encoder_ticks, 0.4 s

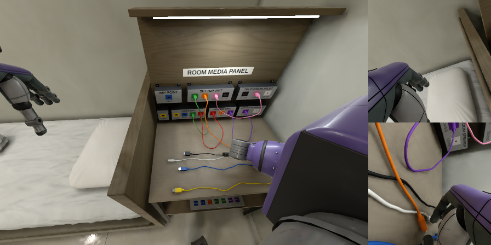R joints 2 58 -18 111 1 -107 73, 222 -499 819, -55 -39 -74, 54 -84 5, 13, tips 17 27 106, 17 66 108, 7 44 74, -10 40 66. L joints 98 45 -50 122 63 -107 61, 468 152 1187, 0 0 -100, -100 0 0, 96, tips 15 12 123, 21 -106 124, 4 -106 125, -13 -107 122. Torso joints 484. Base. Head -27 46. Camera 131 -36 1376, 62 -31 -72, -45 -89 0
2066,2703,1842,3312,2061,830,2882,13,17,27,106,17,66,108,7,44,74,-10,40,66,3163,2560,1483,3431,2765,826,2737,96,15,12,123,21,-106,124,4,-106,125,-13,-107,122,484,0,0,2048,1744,2569

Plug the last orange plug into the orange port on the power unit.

2106,2684,1837,3265,2061,827,2867,13,18,27,106,17,67,108,7,43,73,-10,40,65,3163,2560,1483,3432,2765,826,2738,96,15,12,123,21,-106,124,4,-106,125,-13,-107,122,484,0,0,2048,1744,2569
